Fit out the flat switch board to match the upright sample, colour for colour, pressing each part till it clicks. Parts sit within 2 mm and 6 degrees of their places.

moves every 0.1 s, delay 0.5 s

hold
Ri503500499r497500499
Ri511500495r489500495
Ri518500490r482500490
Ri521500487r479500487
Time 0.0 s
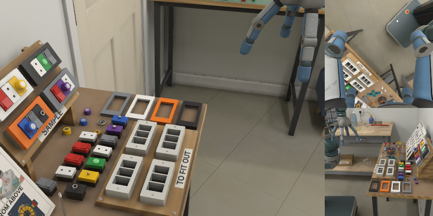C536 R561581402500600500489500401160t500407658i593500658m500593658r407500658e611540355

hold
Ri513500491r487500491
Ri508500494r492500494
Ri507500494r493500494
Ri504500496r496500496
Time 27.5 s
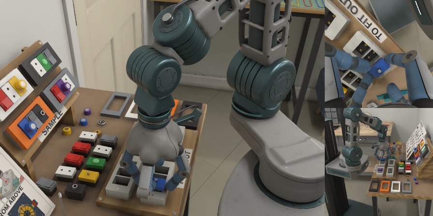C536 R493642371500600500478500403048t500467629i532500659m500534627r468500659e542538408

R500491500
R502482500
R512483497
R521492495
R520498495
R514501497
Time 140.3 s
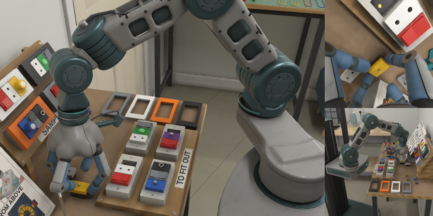C536 R452649375496598483477483404048t500467629i529500659m500534627r471500659e515552406

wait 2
R500493500
R500484500
R500474500
R501468501
R508471505
R517478509
R525488513
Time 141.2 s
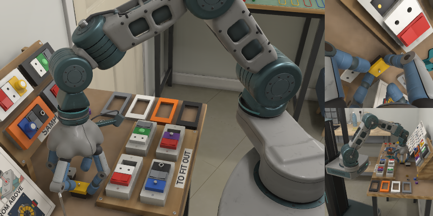C536 R452648375496598483477483404048t500467629i528500659m500534627r473500659e516552406

R530497515500499500500e528495508
R532502517e529497508
R532502517
R530502516
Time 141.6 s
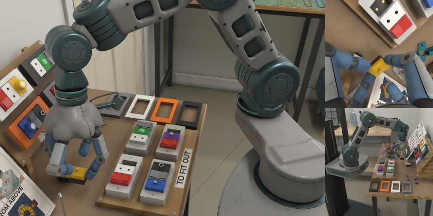C536 R453636376496598483477483404048t500467629i528500659m500534627r473500659e520548407

R528502515
R522503512
R514503508
hold
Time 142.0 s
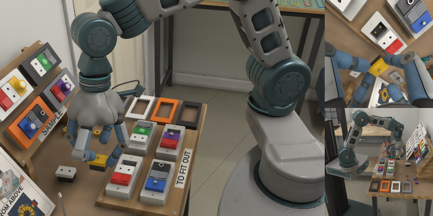C536 R465634382496598483477483404048t500467629i528500659m500534627r473500659e532545411

R502501501
hold
R500500500500500499500
hold
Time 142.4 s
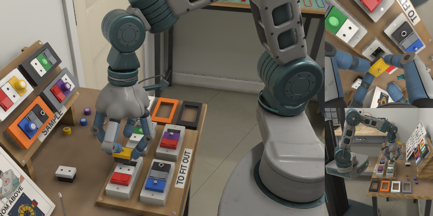C536 R476635388495598483478482404048t500467629i528500659m500534627r473500659e543542413

hold
R500504500501499500500
R500508500
R500510499
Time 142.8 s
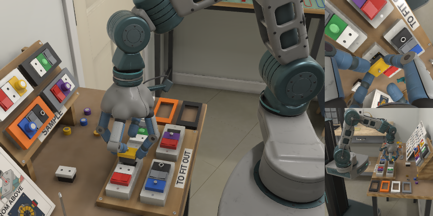C536 R478636389496598483477483404048t500467629i528500659m500534627r473500659e545542414

R500510500
R500511500
R501511500
R501507500
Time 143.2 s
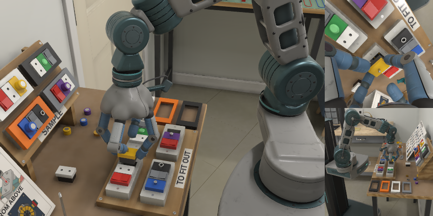C536 R478637389497599484478483404048t500467629i528500659m500534627r473500659e544542414

hold
hold
hold
Ri503500500r497500500
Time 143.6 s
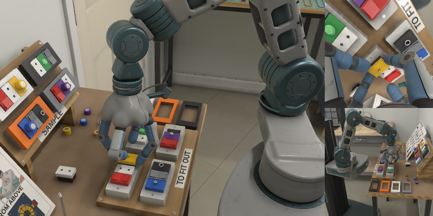C536 R478641389497599484478483404048t500467629i528500659m500534627r473500659e542543413

hold
hold
Ri503500500r497500500
Rr497500499
Ri503500499
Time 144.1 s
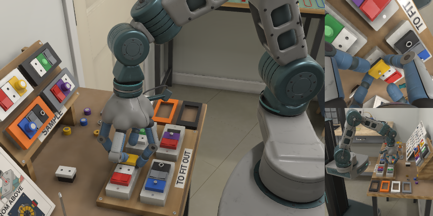C536 R478642389496599484478483404048t500467629i528500659m500534627r473500659e542543413

Rr498500499
Rr500500499
Ri500500499
hold
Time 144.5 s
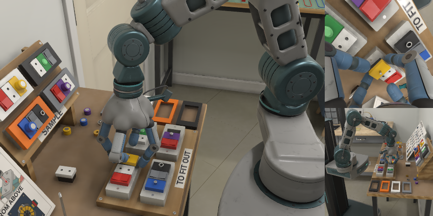C536 R478642389497599484478484404048t500467629i531500659m500534627r469500659e542543413

hold
R500488500
R498477500501500500500
R488480502507500499500
R478491503512500497500
R478498501512500497500
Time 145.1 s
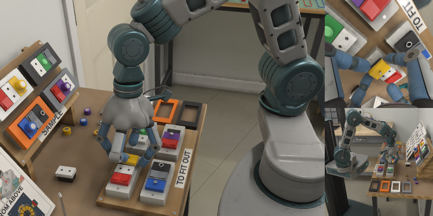C536 R478642389497599484478483404048t500467629i533500658m500534627r468500658e542543413

R486502501509500498500
R495508501
R499514500
R501516500
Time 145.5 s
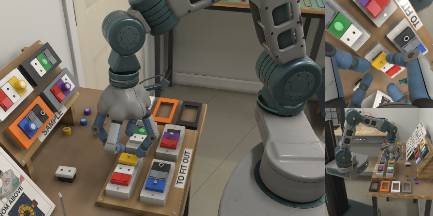C536 R475635389497599490478489403048t500467629i533500658m500534627r468500658e542542413

R501515500i503500502
R500513500i507500504
Ri506500504
Ri506500504
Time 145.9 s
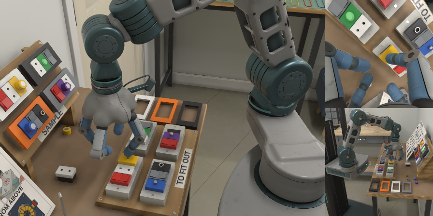C536 R470637390500600500478500402048t500467629i532500657m500534627r468500658e534544409

hold
hold
R499503500
R498496500
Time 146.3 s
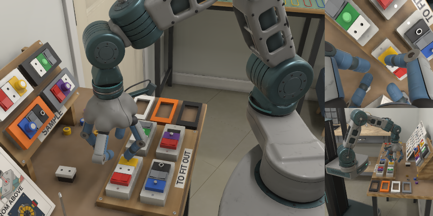C536 R471639390501600500478500402048t500467629i529500655m500534627r468500658e533544409

R495494499i507500504
R489495497i507500503
R476503493i501500500
R465511490i498500499
R462515490i496500498
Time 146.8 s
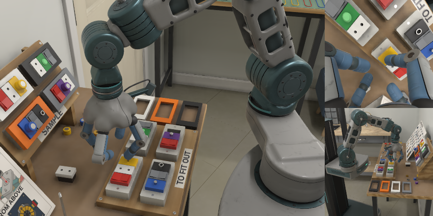C536 R471639390502600500478500402048t500467629i529500656m500534627r468500658e533545409

R466514491e469517491
R475511494e478515493
R484507496
R492503498500501501500
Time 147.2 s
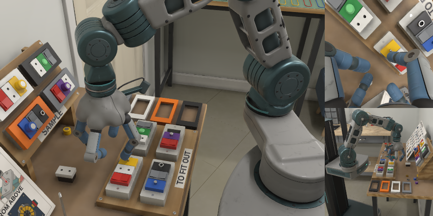C536 R465638389500600500478500402048t500467629i536500660m500534627r468500658e529545408

hold
hold
hold
R500503500
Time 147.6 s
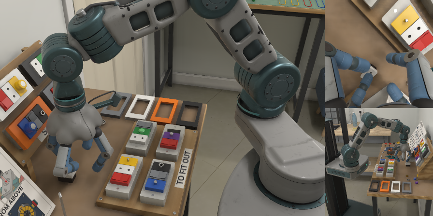C536 R451643385501600500478500402048t500467629i533500658m500534627r468500658e516552404

R500507500
R500507500
R502504500
R509503498r498500500
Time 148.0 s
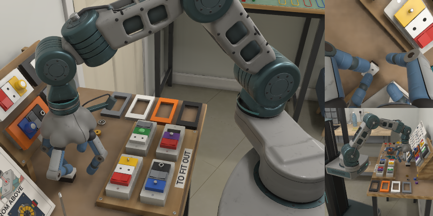C536 R449644384500600500477500403048t500467629i533500658m500534627r468500658e514553403

R515502497
R519502496r499500501
R517502496r502500501
R511497497r504500501
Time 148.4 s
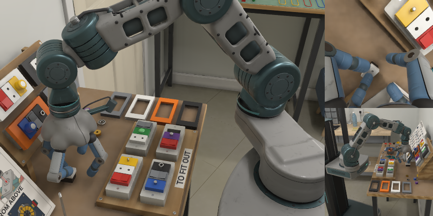C536 R449646384500600500477500403048t500467629i533500658m500534627r468500657e514553403

R504493499r507500500
R492493502500498499500r505500499
R483496504500496499500r501500499
R479499505500495499500r498500499
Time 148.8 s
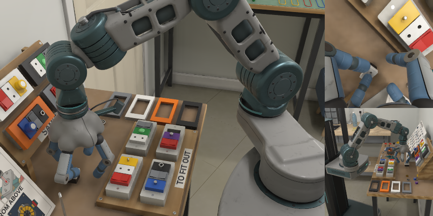C536 R454646383499600500477500403048t500467629i533500658m500534627r465500657e517552403

R482500504500496500500r497500500
R489500503
hold
hold
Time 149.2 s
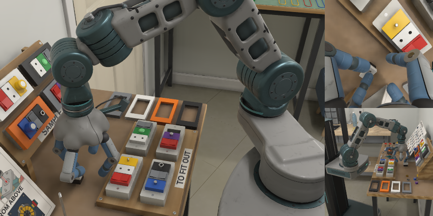C536 R455644383499600500478500402048t500467629i533500658m500534627r470500658e519551403

hold
R507500498500502500500
R513501497500504500500
R515501497500504500500
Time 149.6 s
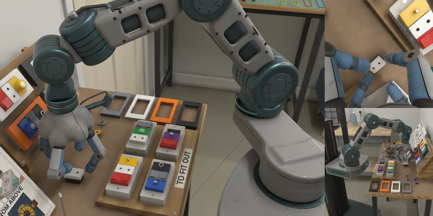C536 R448643385500600500483500401048t500467629i533500658m500534627r468500657e513553403

R512501497500503500500
R507501498
hold
hold
